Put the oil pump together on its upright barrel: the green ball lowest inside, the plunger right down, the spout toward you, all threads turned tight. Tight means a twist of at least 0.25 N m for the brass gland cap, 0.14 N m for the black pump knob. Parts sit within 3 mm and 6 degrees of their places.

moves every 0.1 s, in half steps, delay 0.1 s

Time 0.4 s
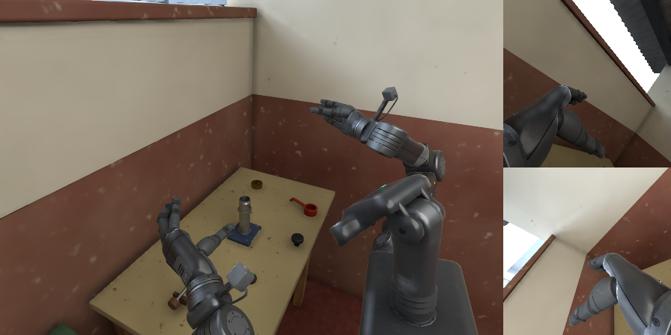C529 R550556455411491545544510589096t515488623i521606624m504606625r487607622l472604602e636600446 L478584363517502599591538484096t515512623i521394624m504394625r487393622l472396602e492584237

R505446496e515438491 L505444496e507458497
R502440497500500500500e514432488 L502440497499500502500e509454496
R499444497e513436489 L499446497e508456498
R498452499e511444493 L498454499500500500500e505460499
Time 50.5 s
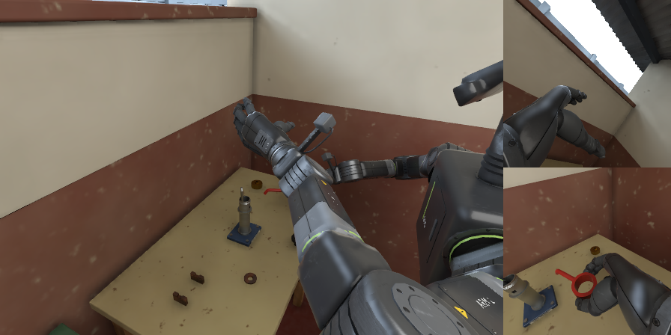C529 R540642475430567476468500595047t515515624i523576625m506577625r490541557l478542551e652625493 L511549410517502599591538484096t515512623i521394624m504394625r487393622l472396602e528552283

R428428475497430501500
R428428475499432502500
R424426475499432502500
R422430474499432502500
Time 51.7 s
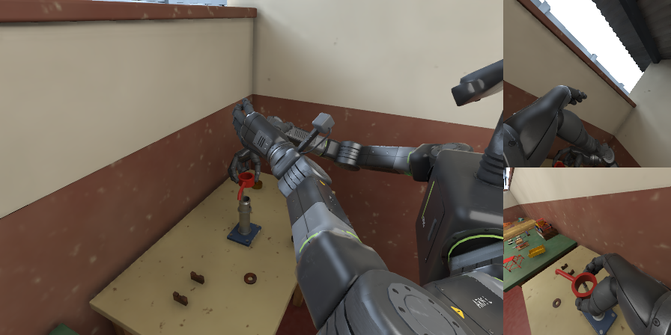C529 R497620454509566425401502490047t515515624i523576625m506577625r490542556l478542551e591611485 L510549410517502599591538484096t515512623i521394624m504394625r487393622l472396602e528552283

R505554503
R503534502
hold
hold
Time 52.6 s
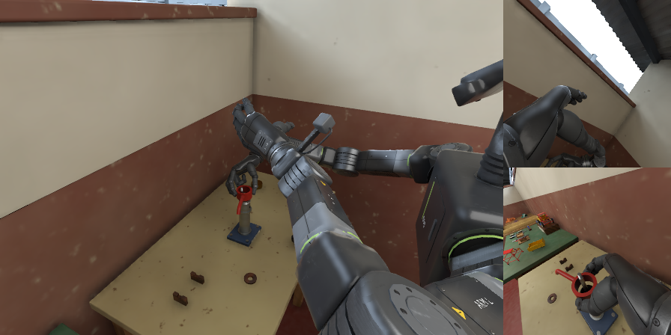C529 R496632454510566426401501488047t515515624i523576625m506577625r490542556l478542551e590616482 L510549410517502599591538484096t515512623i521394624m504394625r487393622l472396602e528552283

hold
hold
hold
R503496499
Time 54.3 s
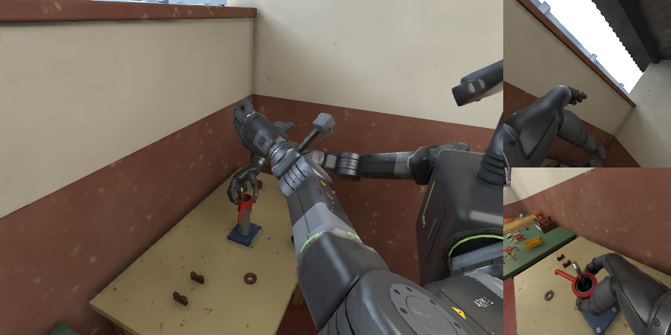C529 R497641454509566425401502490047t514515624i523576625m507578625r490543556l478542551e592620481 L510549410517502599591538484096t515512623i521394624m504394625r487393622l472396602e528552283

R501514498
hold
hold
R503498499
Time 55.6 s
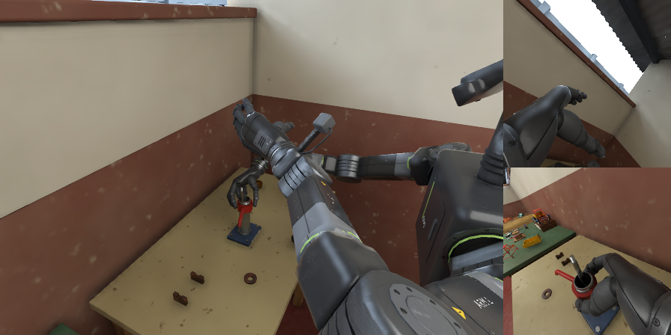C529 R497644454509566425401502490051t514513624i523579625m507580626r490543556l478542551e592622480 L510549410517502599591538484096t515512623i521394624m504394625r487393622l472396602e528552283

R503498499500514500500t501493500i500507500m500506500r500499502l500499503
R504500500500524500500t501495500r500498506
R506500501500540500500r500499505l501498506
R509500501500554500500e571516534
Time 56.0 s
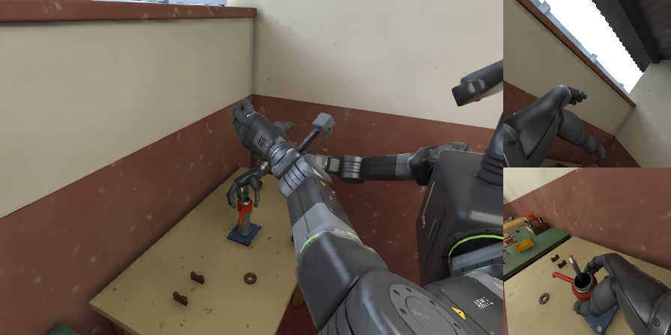C529 R497644454500566425400502501063t514508624i523585625m507585626r490541560l478541554e596624482 L510549410517502599591538484096t515512623i521394624m504394625r487393622l472396602e528552283

R510498499500560500500r500500502l500500503
R509496496500562500500r500500502l500500502
R509498494499562502500r500500502l500500502
R507498493499562502500r500500502
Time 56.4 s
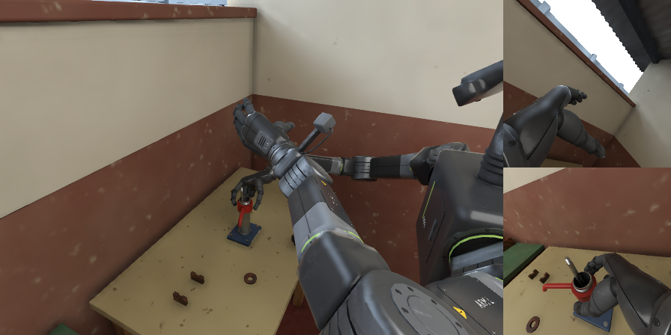C529 R497645454470566431409502541064t514507624i523586625m507586626r490541563l478540558e610626488 L511549410517502599591538484096t515512623i521394624m504394625r487393622l472396602e528552283

R506498494497560501500
R505496496500562500500r500499501
R505498496500562500500r500499501
R503498495500562500500r500499501
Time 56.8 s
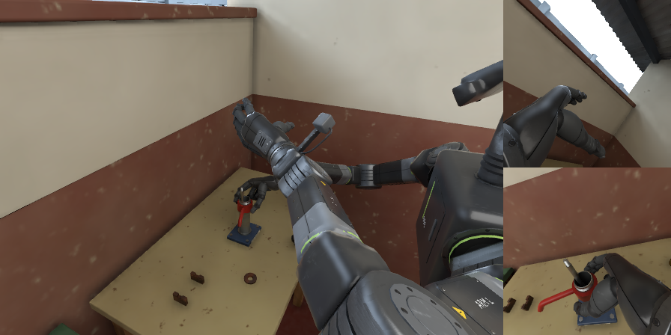C529 R497645454445566449433502574064t514507624i523586625m507586626r490541565l478539559e613633485 L510549410517502599591538484096t515512623i521394624m504394625r487393622l472396602e528552283

R502498497500552500500
R504498498500538500500
R503498499500522500500
R502500501
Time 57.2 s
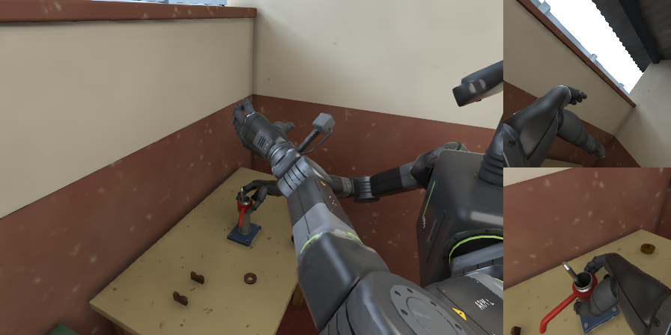C529 R497644453431565468460502592064t514507624i523586625m507586626r490540566l478539559e609641475 L510549410517502599591538484096t515512623i521394624m504394625r487393622l472396602e528552283

hold
hold
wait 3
Rt501505500i500495500m500495500
R503496499
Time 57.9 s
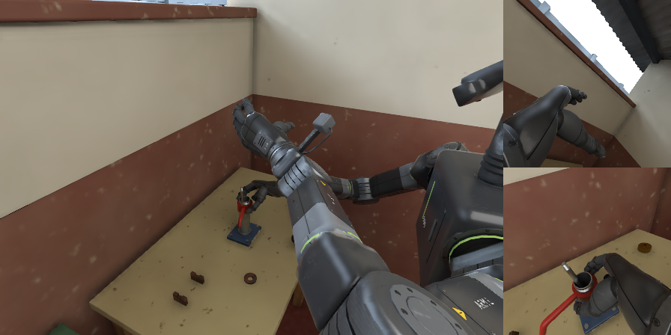C529 R497644454431565470462502592063t514507624i523586625m507586626r490540566l478539559e608642474 L510549410517502599591538484096t515512623i521394624m504394625r487393622l472396602e528552283

Rt500505500i500495500m500495500
R502498501t500505500i500495500m500494500
Ri500495500m500494500
Rt500499500i500495500m500499500
Ri500495500
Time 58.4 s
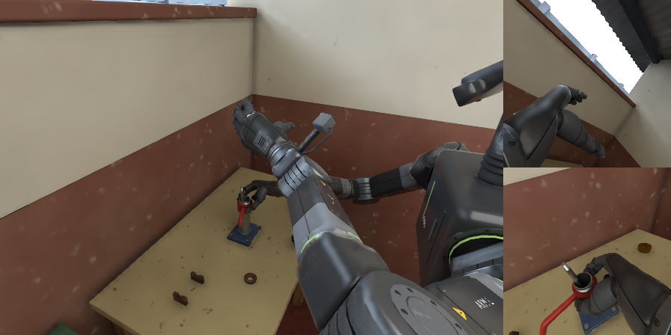C529 R497644454431565470462502592050t515513624i523577626m507579626r490540566l478539559e608642474 L510549410517502599591538484096t515512623i521394624m504394625r487393622l472396602e528552283

Rt500508500i500497500m499495499
R503498499500488500500t501518498i499494499m499491498r500500497l501500498
R500498500500474500500t501524496i499491498m499488497
R498498503500458500500i499490498r500500497l501500497
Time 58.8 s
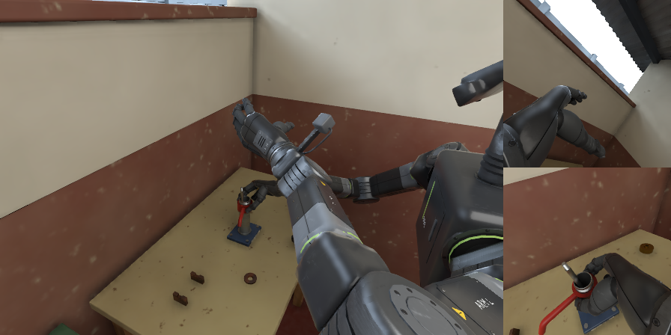C529 R497644454432565466457502590048t515514624i523576626m506578626r490540564l479539558e609642475 L510549410517502599591538484096t515512623i521394624m504394625r487393622l472396602e528552283

R498498503500446500500t501523496i499489498m500487497r500500497
R500498504500440500500r500500497l500500498
R498498503498438499500r500500497l500500498
R498498503498438499500
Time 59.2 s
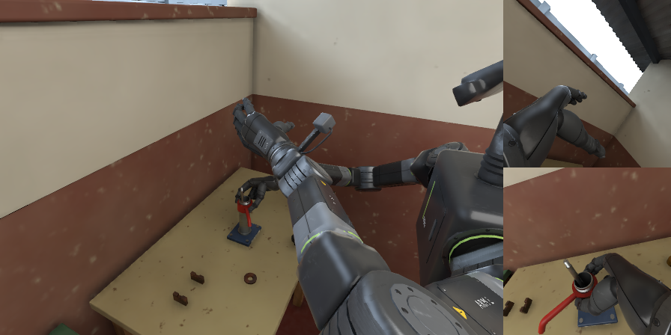C529 R497645454449566445428502569047t516515625i524576625m506578625r490540561l479540555e613635484 L510549410517502599591538484096t515512623i521394624m504394625r487393622l472396602e528552283

R498498503500438500500r500501497l500501498
R496498502500440500500
R495498501500438500500
R496498500499438502500r499501499l500501498
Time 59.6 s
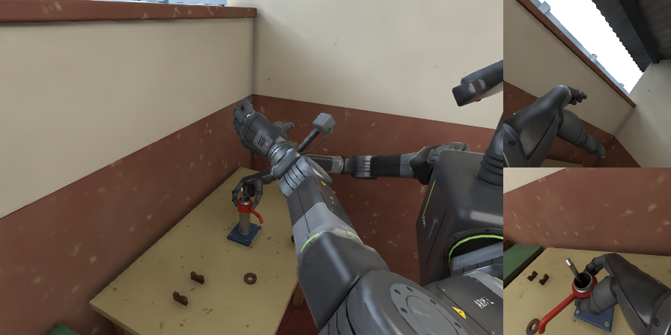C529 R497645454473566430408503539047t515515625i524576625m506577625r490540558l479540553e610625489 L510549410517502599591538484096t515512623i521394624m504394625r487393622l472396602e528552283

R496498500499438502500
R497498498499450502500
R499496497500462500500t500523495r500501499
R502496497500480500500
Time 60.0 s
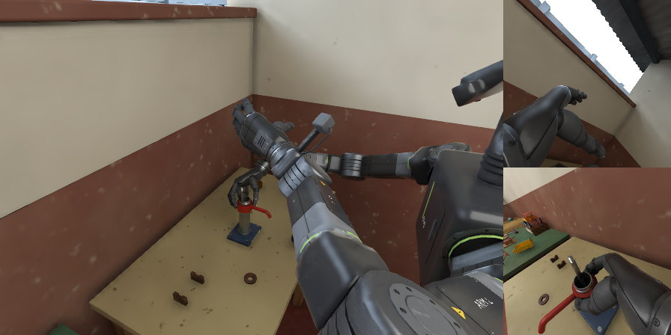C529 R497645454504565424400502497047t516515625i524575625m506577625r490541557l478541551e597622484 L510549410517502599591538484096t515512623i521394624m504394625r487393622l472396602e528552283

R501496498500492500500
hold
hold
R503498499
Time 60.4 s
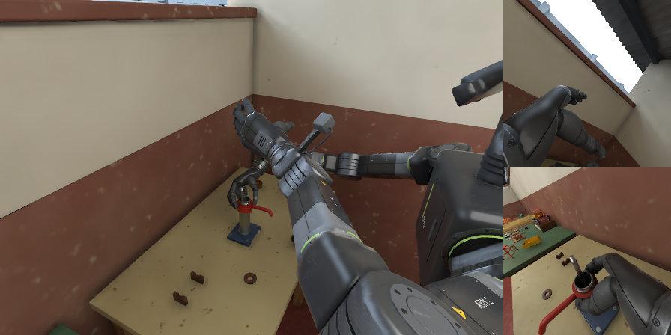C529 R497644454509565425401502490047t515515624i524575625m506577625r490542556l478541551e593620482 L510549410517502599591538484096t515512623i521394624m504394625r487393622l472396602e528552283

hold
hold
hold
R502498501500498500500
R502498501500496500500
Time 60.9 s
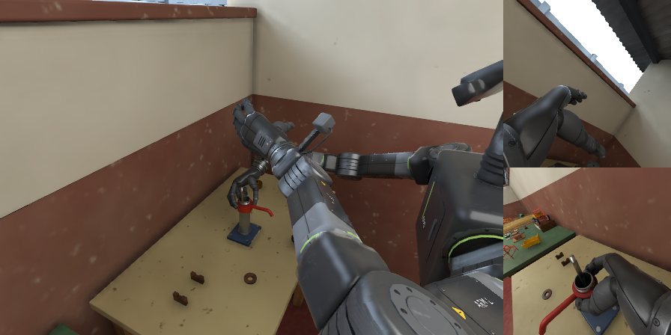C529 R497644454509565425400502490047t515515624i524575625m506577625r490542556l478541551e593621482 L510549410517502599591538484096t515512623i521394624m504394625r487393622l472396602e528552283

R501496498500494500500
R501496498500494500500
hold
hold
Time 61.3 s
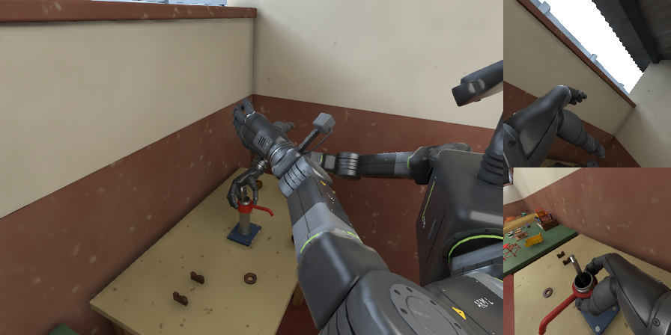C529 R497644454511565425401503487047t515515624i524575625m506577625r490542556l478541551e591620481 L510549410517502599591538484096t515512623i521394624m504394625r487393622l472396602e528552283

hold
hold
hold
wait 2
Rt501512499i499495500m500494499
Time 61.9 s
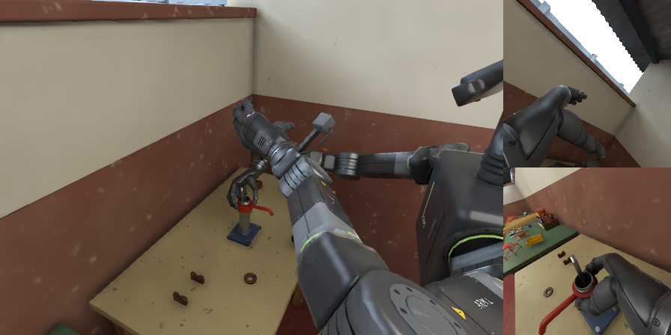C529 R497644454512565425401502486047t515515624i524575625m506577625r490542556l478541551e591620481 L510549410517502599591538484096t515512623i521394624m504394625r487393622l472396602e528552283

Rt501500500i500499500m500499500
Rt500499500i500501500m500501500
Rt500499500i500502500m500501500
R503496499t500499500i500502500m500502500
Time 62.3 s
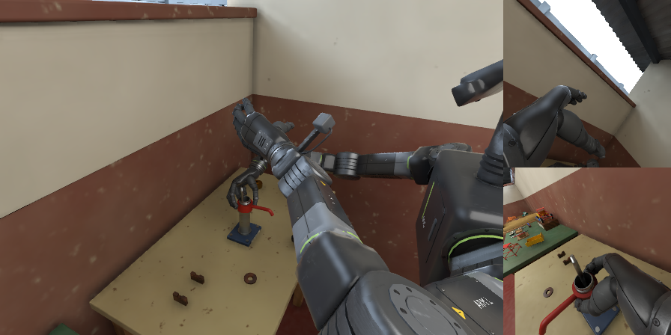C529 R497644454512565425401502486050t515512624i524577626m506579626r490542556l478541551e591620481 L510549410517502599591538484096t515512623i521394624m504394625r487393622l472396602e528552283

R503494499t500498500i500503500m500503500
R502484501t500493500i500509500m500508500r500499504l500500502
R502468501t500488500i500514500m500512500l500499503
R503442499t500486500i500515500m500514500r500497504l501498506
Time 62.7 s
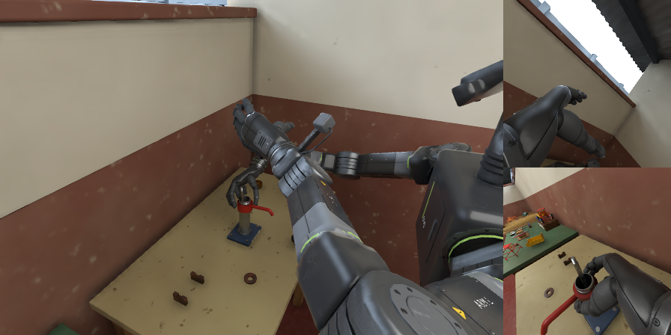C529 R497642454512565425401502486061t514508625i524584626m506585626r490541558l478541552e591619481 L510549410517502599591538484096t515512623i521394624m504394625r487393622l472396602e528552283

R503422499t501491500r500499505
R503412502502500501500l500500503
R504418509504502500500r500501503l500500502
R509448538512512496500i500501500r500500502l500500502
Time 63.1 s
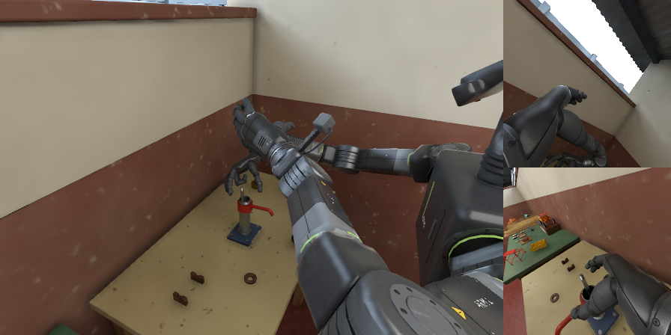C529 R497628454511566426401502487085t515497625i524596626m506597626r490540564l478540557e591614483 L510549410517502599591538484096t515512623i521394624m504394625r487393622l472396602e528552283

R514484569520522494500r500500502e530468532
R519522596527530491500
R522540607532534489500
R524552611535536489500
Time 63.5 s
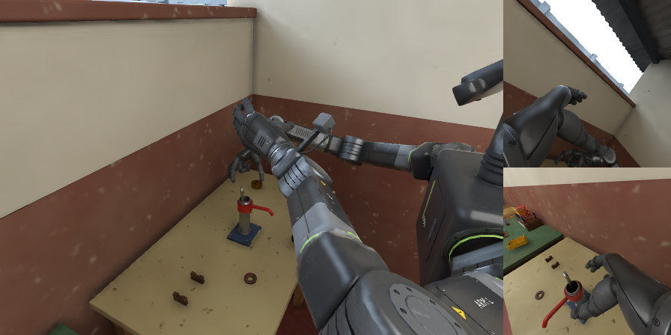C529 R499627469504576435400508503085t515497625i524597626m506597626r490540566l478540559e595608489 L510549410517502599591538484096t515512623i521394624m504394625r487393622l472396602e528552283

R521552611535536489500
R519552610535536489500
R519552610535536489500
R521552611537536490500
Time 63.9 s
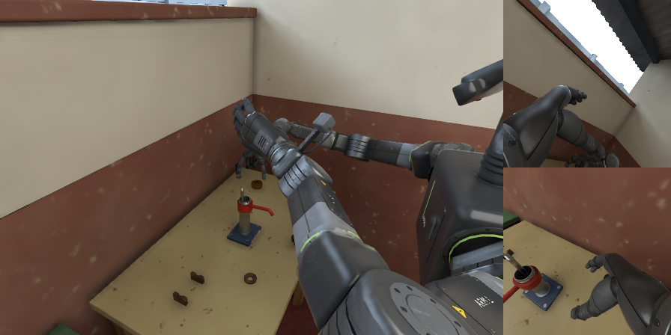C529 R503638493497589455405512530085t515497625i524597626m506597626r490540566l478540559e603607494 L510549410517502599591538484096t515512623i521394624m504394625r487393622l472396602e528552283

R521552611537536490500e513492510
R521554611538538488500e506492506
R519554610535536489500
R516550601532534489500
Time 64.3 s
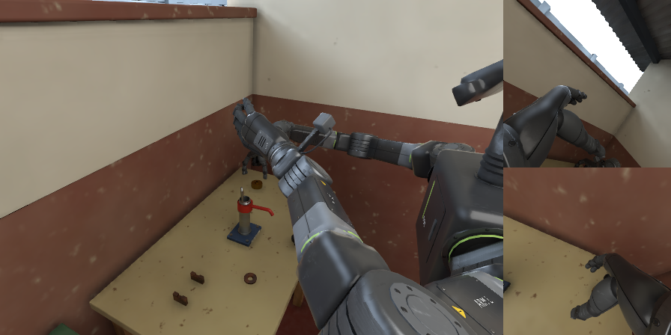C529 R507650516496598479417508556085t515497625i524597626m506597626r490540566l478540559e606605496 L510549410517502599591538484096t515512623i521394624m504394625r487393622l472396602e528552283

R515546591531530491500
R511532567525524494500
R507520542516516496500
R501508517
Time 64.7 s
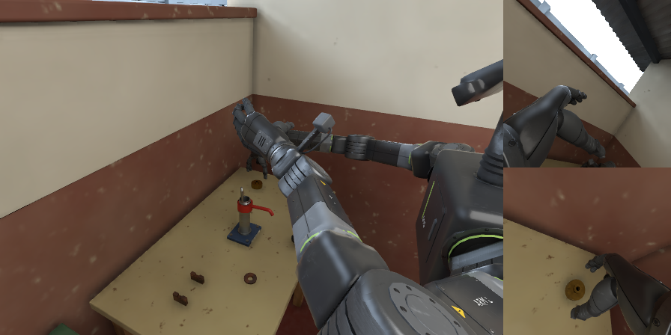C529 R509658534499600498430501571085t515497625i524597626m506597626r490540566l478540559e603606494 L510549410517502599591538484096t515512623i521394624m504394625r487393622l472396602e528552283

R502500504504502498500
hold
hold
R499498497
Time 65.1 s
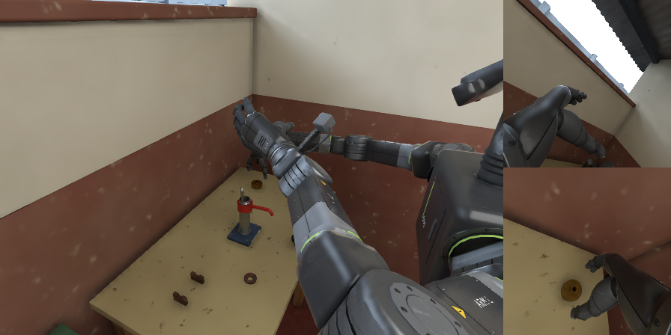C529 R509659535500600500431500572085t515497625i524597626m506597626r490540566l478540559e602606493 L510549410517502599591538484096t515512623i521394624m504394625r487393622l472396602e528552283

hold
hold
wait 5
R501506498t500504500i500496500m500496500
R501518498
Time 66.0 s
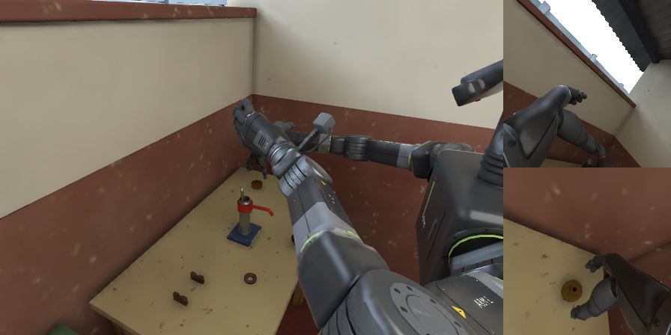C529 R509659535500600500431500572085t515497625i524597626m506597626r490540566l478540559e601607493 L510549410517502599591538484096t515512623i521394624m504394625r487393622l472396602e528552283

R502536497t500504500m500496500
R501548498t499504500i500497500m500496500
R501552498t499504500i500497500m500496500
R501548498t500504500i500496500m500495500
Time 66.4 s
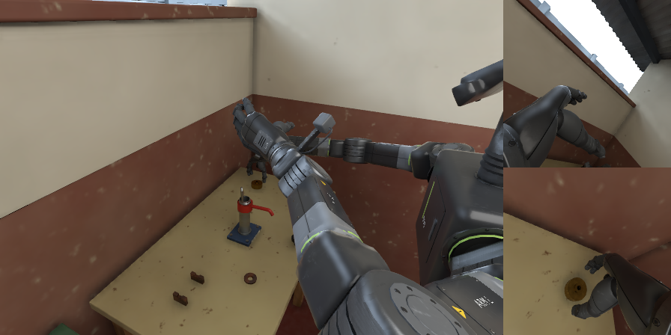C529 R509664535500600500431500572077t516501625i524593626m506592626r490540566l478540559e600609492 L510549410517502599591538484096t515512623i521394624m504394625r487393622l472396602e528552283

R501536498t500504500i500497500m500495500
R503522499t500504500i500496500m500495500
R501508498t500504500m500495500
Rt500503500i500496500m500495500
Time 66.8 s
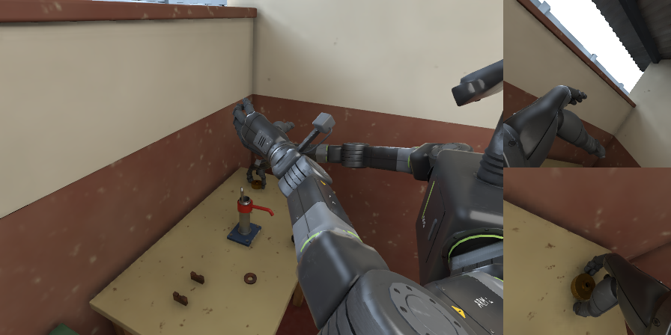C529 R509674535500600500431500572065t515507625i524588626m506586626r490540566l478540559e599613490 L510549410517502599591538484096t515512623i521394624m504394625r487393622l472396602e528552283

Rt500504500i500496500m500495500
Ri500496500m500494500
Rt500504500i500496500m500494500
Rt500504500i500496500m500494500
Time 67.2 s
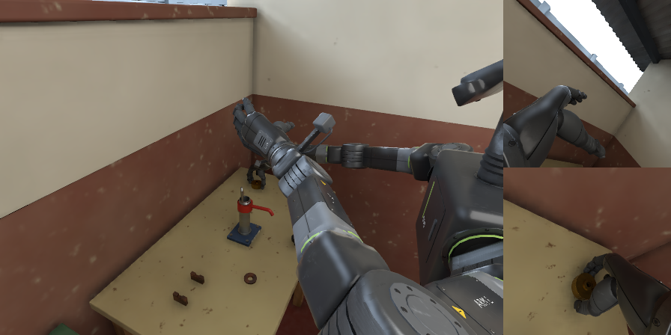C529 R509674535500600500431500572055t515511625i523583626m506579626r490540566l478540559e599613489 L510549410517502599591538484096t515512623i521394624m504394625r487393622l472396602e528552283

Rt500504500i500495500m500499500
Rt500504500i500495500
Rt500499500i500495500m500501499
Ri500494500
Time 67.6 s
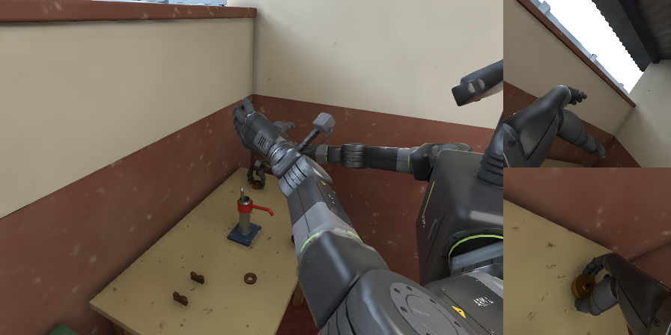C529 R509674535500600500431500572048t515514625i523577626m506577626r490540566l478540559e599613489 L510549410517502599591538484096t515512623i521394624m504394625r487393622l472396602e528552283

Rt500506499i500497499m500496499
Rt501518497i499494498m500491498r500501498l500500498
Rt502527495i499490498m500488497r500500497
R501488498t502527495i499488498m500488497r500500497l501500497
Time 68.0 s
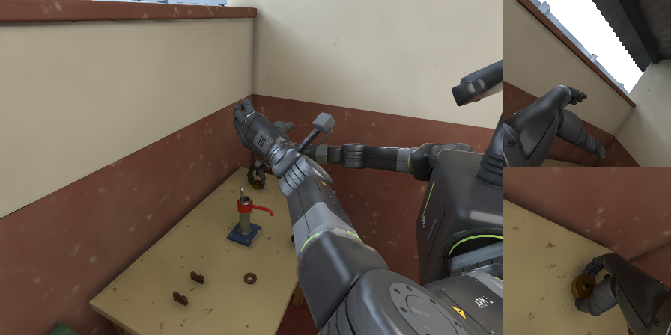C529 R509675535500600500431500572045t515515624i524575625m506575625r490540565l478540558e599613489 L510549410517502599591538484096t515512623i521394624m504394625r487393622l472396602e528552283

R501474498t502527494i499486497m500487496r500500497
R499452486500494500500m500486496r500500497l501501498e517478515
R497430466500482500500r500500497l500501498e525472525
R493414439500468500500r500500497l500500498e529472525
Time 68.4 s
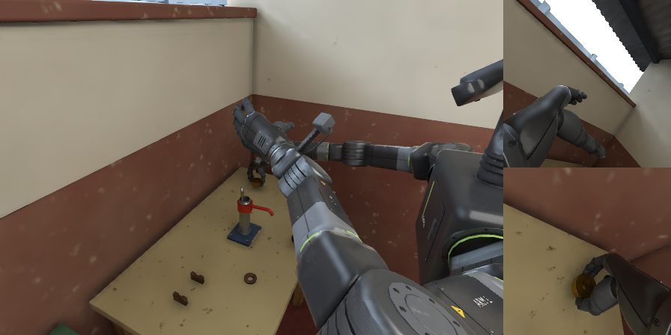C529 R509669533500600500429500571044t515516624i524575625m506575625r490540561l479540555e600611491 L510549410517502599591538484096t515512623i521394624m504394625r487393622l472396602e528552283

R489412414500456500500l500500498e531474521
R486412400500450500500r500501497l500501498e523474516
R485414395500448500500e512476512
R484412392499446502500e500476507
